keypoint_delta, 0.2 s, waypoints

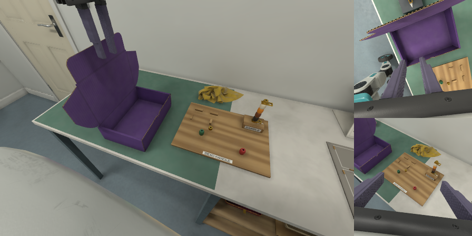R 298 128 135, -21 64 74, 98 9 19, 128. L -206 183 439, -1 100 0, 53 1 85, 30. Base. Head 27 47. Camera 556, 0 73 68, 100 0 0

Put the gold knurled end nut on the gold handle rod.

R500500500 L543534500503500499500500501 B500500500 E499500
